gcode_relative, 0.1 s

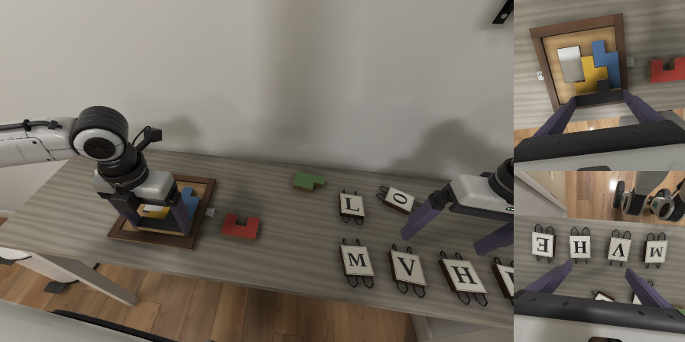R 427 -308 833, 0 0 -100, 0 100 0, 128. L 340 288 806, 0 0 -100, 8 -100 0, 110. Base. Camera 147 18 1260, 66 15 -74, 23 -97 0

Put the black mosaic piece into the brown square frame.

T2 G91 G1 X0.5 Y0.3 Z-1.5 A0.0 B0.0 C0.0 S98.0
